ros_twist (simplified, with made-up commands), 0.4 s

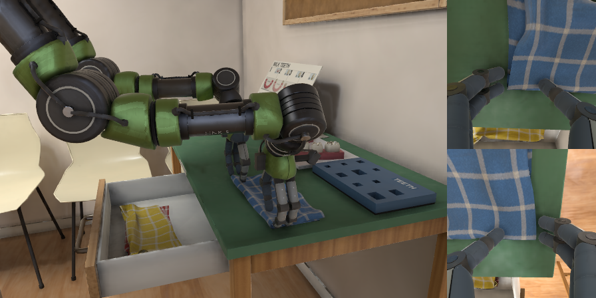R 601 -253 808, 0 6 -100, 2 -100 -6, 44, tips 0 -31 146, 12 30 147, -12 30 147. L 602 -15 808, 1 -5 -100, 2 -100 5, 44, tips 0 31 146, 12 -30 147, -12 -30 147. Base. Camera 333 -838 1147, 26 92 -30, 96 -28 -4

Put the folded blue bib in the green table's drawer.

right_twist: {linear: {x: 0.000, y: 0.000, z: -0.022}, angular: {x: 0.00, y: 0.00, z: 0.00}}
right_gripper: {position: 0.044}
right_thumb: {thumb_x: 0.000, thumb_y: 0.000, thumb_z: 0.000}
right_index: {index_x: 0.000, index_y: 0.000, index_z: 0.000}
right_middle: {middle_x: 0.000, middle_y: 0.000, middle_z: 0.000}
left_twist: {linear: {x: 0.002, y: 0.000, z: -0.024}, angular: {x: 0.00, y: 0.00, z: 0.00}}
left_gripper: {position: 0.044}
left_thumb: {thumb_x: 0.000, thumb_y: 0.000, thumb_z: 0.000}
left_index: {index_x: 0.000, index_y: 0.000, index_z: 0.000}
left_middle: {middle_x: 0.000, middle_y: 0.000, middle_z: 0.000}
cmd_vel: {linear: {x: 0.000, y: 0.000}, angular: {z: 0.000}}
